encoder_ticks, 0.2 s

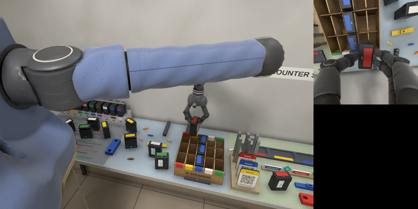R joints 98 78 -118 98 -69 -2 43, 618 -680 222, 1 0 -100, 40 92 0, 37, tips 0 -30 177, 15 29 178, -15 29 178. Torso joints 922. Base. Camera -378 -494 923, 86 4 -51, 4 -100 -1
3168,2930,703,3163,1258,2029,2539,37,0,-30,177,15,29,178,-15,29,178,922,0,0,2048

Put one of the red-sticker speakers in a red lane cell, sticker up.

3169,2925,701,3212,1258,2020,2493,22,0,-19,173,15,19,176,-15,20,176,922,0,0,2048
